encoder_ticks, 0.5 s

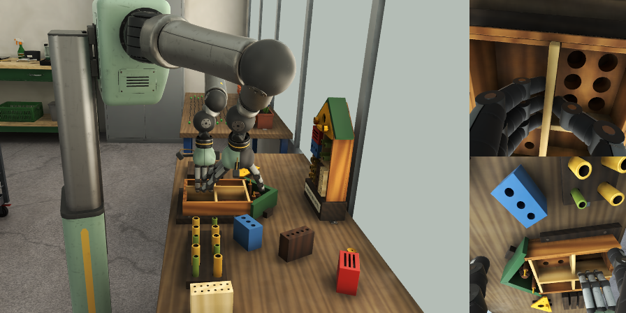R joints 85 69 -117 141 -50 -23 -11, 313 -197 182, 10 30 -95, -94 33 1, 126, tips 0 -75 145, 23 95 135, 0 74 147, -23 95 135. L joints 74 17 -118 119 -63 -29 83, 285 38 82, -1 -7 -100, 26 96 -7, 3, tips 0 12 144, 23 -9 147, 0 -9 147, -23 -10 147. Torso joints 904. Base. Camera -92 -1209 659, 34 88 -33, 94 -35 4
3013,2833,714,3651,1478,1784,1921,126,0,-75,145,23,95,135,0,74,147,-23,95,135,2886,2236,709,3398,1327,1718,2989,3,0,12,144,23,-9,147,0,-9,147,-23,-10,147,904,0,0,2048

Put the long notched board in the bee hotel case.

3014,2834,714,3652,1477,1785,1922,126,0,-75,145,23,99,132,0,74,147,-23,99,132,2879,2231,693,3381,1350,1712,2973,0,0,-10,133,23,2,141,0,5,141,-23,2,141,903,0,0,2048
